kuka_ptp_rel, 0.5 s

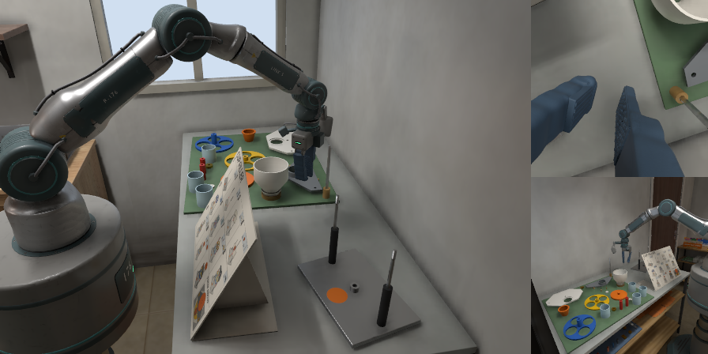R joints -20 51 74 1 54 58, 671 232 164, 2 2 -100, 63 77 3, 25. Torso joints 243. Base. Camera 405 -780 733, 12 86 -49, 99 -15 -1

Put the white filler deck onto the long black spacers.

PTP_REL {A1 -0.06, A2 0.04, A3 -0.07, A4 -0.05, A5 0.03, A6 0.09}
SET_base({forward 0.0, left 24.3, turn_left 0.01})
